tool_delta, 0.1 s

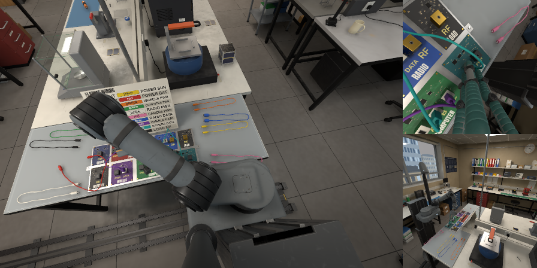R -118 784 271, 53 84 14, 82 -55 15, 21. Base. Camera 1706, 0 89 46, 100 0 0

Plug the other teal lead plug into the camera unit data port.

R500500499500500500515 B500500500
